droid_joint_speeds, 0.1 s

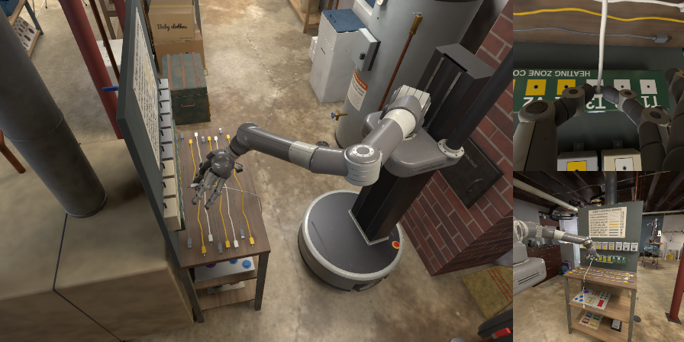R joints -39 86 -77 95 -29 -66 37, 835 -78 938, 72 1 -69, 5 100 7, 10, tips 0 -18 176, 30 94 176, 0 15 177, -30 94 176. Torso joints 814. Base. Camera 893 680 1919, -23 -59 -77, -95 32 3

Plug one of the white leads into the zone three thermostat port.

[0.13, 0.23, 0.02, -0.28, 0.11, 0.09, 0.06, 1.00, 0.000, 0.000, 0.000, 0.000, 0.000, 0.000, 0.000, 0.000, 0.000, 0.000, 0.000, 0.000, 0.029, 0.000, 0.000, 0.00]
